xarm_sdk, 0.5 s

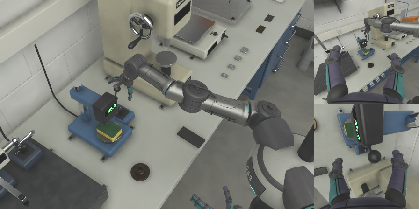R 464 -457 305, 35 -23 -91, 62 -67 41, 83, tips 0 -50 96, 8 49 97, -8 49 97. L 287 77 460, 27 -96 -7, -92 -23 -31, 83, tips 0 50 96, 8 -49 97, -8 -49 97. Camera 483 407 1244, -12 -63 -77, -98 18 0
right.set_servo_cartesian([464.4, -457.3, 305.3, 155.7, -5.6, 45.0])
right.set_gripper_position(850)
right.move_thumb(0.0, -49.9, 96.1)
right.move_index(7.6, 49.0, 96.9)
right.move_middle(-7.6, 49.0, 96.9)
left.set_servo_cartesian([286.9, 77.3, 459.7, -102.8, -71.6, -152.2])
left.set_gripper_position(850)
left.move_thumb(0.0, 50.0, 96.0)
left.move_index(7.6, -49.4, 96.7)
left.move_middle(-7.6, -49.4, 96.7)

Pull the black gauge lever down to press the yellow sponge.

right.set_servo_cartesian([446.5, -439.7, 281.1, 155.9, -6.1, 44.9])
right.move_thumb(0.0, -49.8, 96.1)
left.set_servo_cartesian([287.0, 77.5, 459.7, -102.8, -71.6, -152.3])
